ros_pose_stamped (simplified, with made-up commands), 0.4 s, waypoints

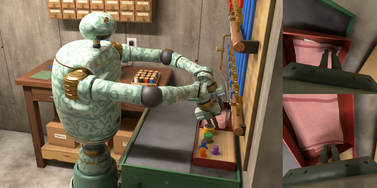R 636 -25 25, 42 0 -91, 91 0 42, 12. L 664 189 27, 47 0 -88, 88 0 47, 11. Base. Camera 587 -1311 771, -21 89 -41, 97 23 -1
right_pose: {position: {x: 0.6357, y: -0.0253, z: 0.0247}, orientation: {x: 0.693, y: 0.689, z: 0.151, w: 0.151}}
right_gripper: {position: 0.0117}
left_pose: {position: {x: 0.6643, y: 0.1888, z: 0.0267}, orientation: {x: 0.688, y: 0.684, z: 0.171, w: 0.173}}
left_gripper: {position: 0.0114}
base: {forward: 0.0000, left: 0.0000, turn_left: 0.000}

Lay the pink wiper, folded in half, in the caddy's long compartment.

right_pose: {position: {x: 0.6085, y: -0.0199, z: 0.0240}, orientation: {x: 0.692, y: 0.690, z: 0.148, w: 0.149}}
right_gripper: {position: 0.0123}
left_pose: {position: {x: 0.6646, y: 0.1879, z: 0.0280}, orientation: {x: 0.688, y: 0.684, z: 0.171, w: 0.173}}
left_gripper: {position: 0.0116}
base: {forward: 0.0000, left: 0.0001, turn_left: 0.000}
